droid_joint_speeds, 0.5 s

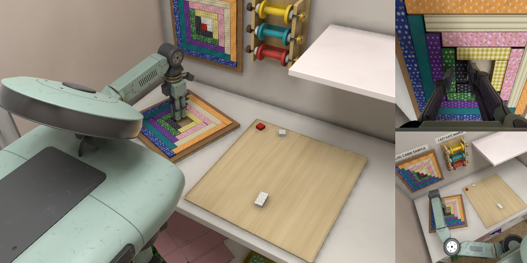R joints -68 102 81 78 80 101 6, 743 275 41, 0 0 -100, -31 -95 0, 31. Torso joints 495. Base. Camera -198 -526 939, 62 47 -63, 56 -82 -6

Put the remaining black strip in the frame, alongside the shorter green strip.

[0.00, 0.04, -0.03, 0.00, -0.04, 0.04, -0.03, 0.71, 0.000, 0.000, 0.000, 0.000]
